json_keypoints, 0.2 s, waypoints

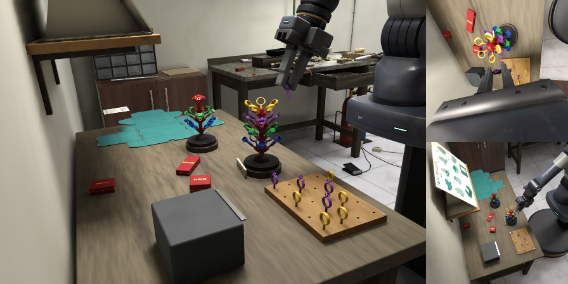R 473 14 1012, 42 -3 -91, -91 3 -42, 21. Base. Camera 918 552 1151, -41 -84 -36, -89 46 -6
{"arm": {"points": [422.6, 17.4, 1120.5, 491.7, 13.7, 1020.3, 454.5, 14.9, 1003.0]}, "base": [0.0, 0.0, 0.000]}

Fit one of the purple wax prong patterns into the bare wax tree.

{"arm": {"points": [441.4, -48.6, 1130.5, 496.9, -60.0, 1022.9, 463.1, -42.0, 1011.0]}, "base": [-0.1, 0.3, 0.000]}
